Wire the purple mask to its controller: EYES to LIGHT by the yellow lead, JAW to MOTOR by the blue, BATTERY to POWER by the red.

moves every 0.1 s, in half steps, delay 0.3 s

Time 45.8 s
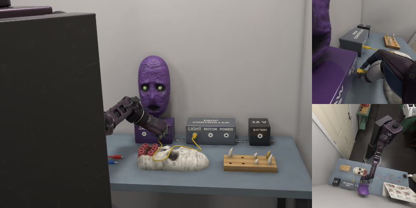C516 R497628604515584552596500473003t512527605i514548605m506537556r492535550l482534545e446586523

Rt504515495i502485494r500500499
R498500504500504500500t505525490i505476488m500500499l500500499
R498500508500508500500t506532484i507470482m500500498r500500498l500500498
R498498510500508500500t506533483i507470481r500500498
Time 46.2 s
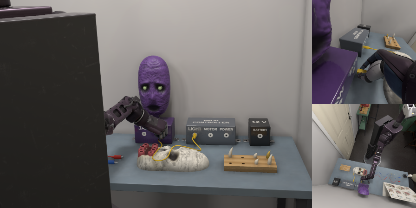C516 R497628604515584553596500473003t512527604i514547605m506537557r492535551l482534546e446586523

R497498512500508500500i507470481m500500498r500501498l500501498
Rm500500498r500501498
hold
hold
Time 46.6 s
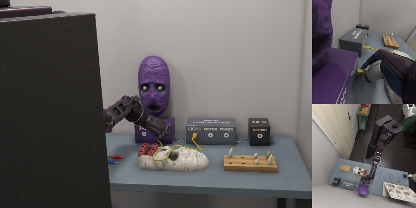C516 R497628606518584551595500468001t512529604i514547605m506537555r492535549l482534544e446584526

R498500499500494500500t504517494i503483493
R499500497500488500500t500501500i500499500m500500501r500500501
R497500492500486500500t500498500i500502500
R497502488500486500500t500496500i499503500
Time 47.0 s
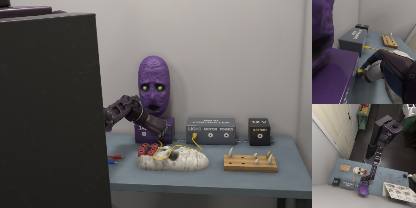C516 R497628606518584551594500467001t511529604i514547605m506537554r492536547l481535543e446584527

R496504471500484500500i499502499
R495506460500482500500
R495502469i499502500m500500502r500500502l500499502
Ri500503500m500501503r500499504
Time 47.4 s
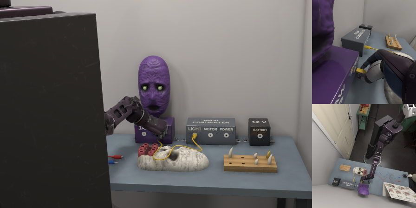C516 R496628605513584553597500477005t512525604i514550606m506537554r492536548l481535543e446586523

Rt501500500m500500504r500500503l501498505
R498502499r500500503l500500503
hold
Rm499500502r500500502l500500501
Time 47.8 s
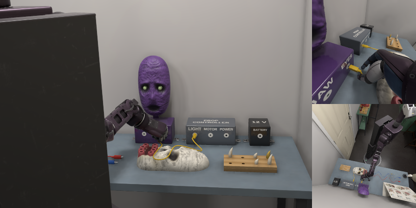C516 R496629600509584553599500483008t512524604i513553605m506537557r492535551l482534546e447589515

Rt500504500i500497500m499500504r500499503l501499502
R499500502l501499502
Ri500497500m500500502
Rt500504500i500496500
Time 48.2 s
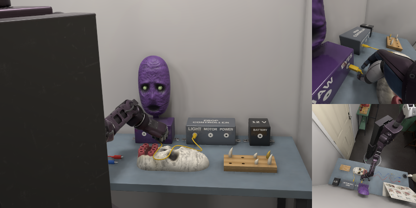C516 R496629599509584553599500483008t513525604i513554605m505537560r492535554l482534548e447589515

R500498500
Rt500504500i500496500
Rt500504500i500496500
Rt500504500i500501500
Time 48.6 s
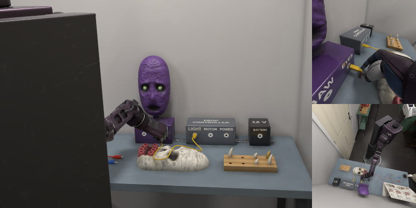C516 R496629600509584553599500483001t513529604i513549605m505537562r492534556l482533550e447589515

R499498502t500505500i500501500
R497498505t500506500
R498498510t500507500
R498496514i500498499
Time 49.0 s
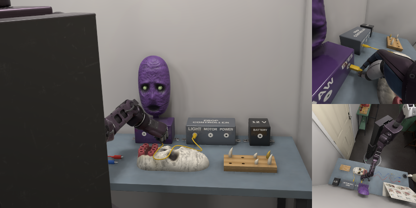C516 R496629600509584553599500483000t512531605i513549606m505537562r492534556l482533550e447589515

R496496518t502511496i502488497m500500499r500500499
R497494521503498499500t504521491i504477492m500500497r500500497l500500498
R495494524t506529485i506468485
R492496525t507529486i507467484m500500497l501500498
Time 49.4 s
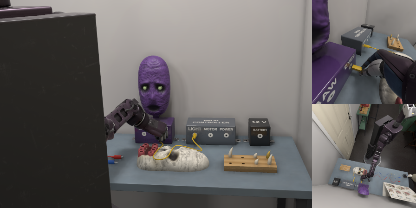C516 R496629602509584553599500483000t510535606i513551606m505537562r492534556l482533550e447588517

Rm500500497r500500498l501500498
R491498524r500500498
R491498524m500500497r500500498l500500498
hold
